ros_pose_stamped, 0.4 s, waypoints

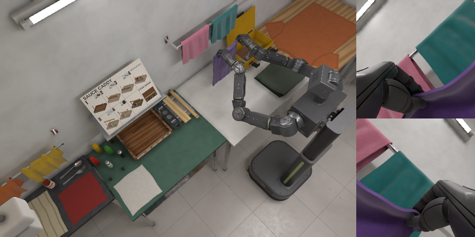R 746 -87 422, 88 -1 -47, 47 0 88, 0, tips 10 31 105, 14 45 106, 3 44 106, -11 39 102, -23 39 92. L 745 80 423, 88 -1 -47, -47 0 -88, 0, tips 12 -30 105, 19 -41 105, 4 -40 105, -10 -38 102, -23 -39 92. Base. Camera -137 1005 1821, 43 -24 -87, -64 -76 -10
right_pose: {position: {x: 0.7456, y: -0.0874, z: 0.4221}, orientation: {x: 0.608, y: 0.605, z: 0.362, w: 0.366}}
right_gripper: {position: 0.0001}
right_thumb: {thumb_x: 0.0100, thumb_y: 0.0314, thumb_z: 0.1052}
right_index: {index_x: 0.0139, index_y: 0.0446, index_z: 0.1059}
right_middle: {middle_x: 0.0028, middle_y: 0.0435, middle_z: 0.1058}
right_ring: {ring_x: -0.0109, ring_y: 0.0385, ring_z: 0.1023}
right_little: {little_x: -0.0235, little_y: 0.0394, little_z: 0.0919}
left_pose: {position: {x: 0.7453, y: 0.0795, z: 0.4228}, orientation: {x: -0.605, y: 0.609, z: -0.365, w: 0.360}}
left_gripper: {position: 0.0000}
left_thumb: {thumb_x: 0.0122, thumb_y: -0.0301, thumb_z: 0.1054}
left_index: {index_x: 0.0194, index_y: -0.0408, index_z: 0.1050}
left_middle: {middle_x: 0.0038, middle_y: -0.0395, middle_z: 0.1055}
left_ring: {ring_x: -0.0103, ring_y: -0.0380, ring_z: 0.1020}
left_little: {little_x: -0.0228, little_y: -0.0394, little_z: 0.0917}
base: {forward: 0.0000, left: 0.0000, turn_left: 0.000}

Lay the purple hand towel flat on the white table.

right_pose: {position: {x: 0.7757, y: -0.0873, z: 0.3707}, orientation: {x: 0.643, y: 0.639, z: 0.298, w: 0.300}}
right_gripper: {position: 0.0000}
right_thumb: {thumb_x: 0.0147, thumb_y: 0.0569, thumb_z: 0.0942}
right_index: {index_x: 0.0162, index_y: 0.0309, index_z: 0.1001}
right_middle: {middle_x: 0.0038, middle_y: 0.0356, middle_z: 0.1020}
right_ring: {ring_x: -0.0108, ring_y: 0.0390, ring_z: 0.1022}
right_little: {little_x: -0.0235, little_y: 0.0393, little_z: 0.0918}
left_pose: {position: {x: 0.7759, y: 0.0799, z: 0.3709}, orientation: {x: -0.639, y: 0.644, z: -0.299, w: 0.297}}
left_gripper: {position: 0.0004}
left_thumb: {thumb_x: 0.0150, thumb_y: -0.0556, thumb_z: 0.0946}
left_index: {index_x: 0.0156, index_y: -0.0274, index_z: 0.0982}
left_middle: {middle_x: 0.0039, middle_y: -0.0330, middle_z: 0.1023}
left_ring: {ring_x: -0.0103, ring_y: -0.0382, ring_z: 0.1016}
left_little: {little_x: -0.0227, little_y: -0.0394, little_z: 0.0917}
base: {forward: 0.0000, left: -0.0002, turn_left: 0.000}
